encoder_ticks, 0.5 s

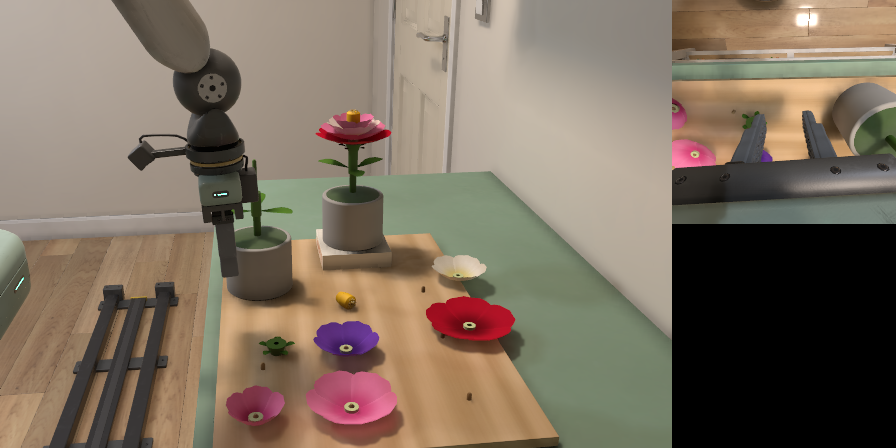R joints -9 18 2 131 -2 28 8, 416 68 901, 5 1 -100, -7 100 0, 39. Torso joints 513. Base. Camera 455 -760 1275, 11 92 -37, 99 -12 0
1947,2253,2067,3539,2031,2367,2136,39,513,0,0,2048

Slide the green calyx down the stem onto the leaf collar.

2036,2401,2062,3432,2032,2356,2041,39,513,0,0,2048
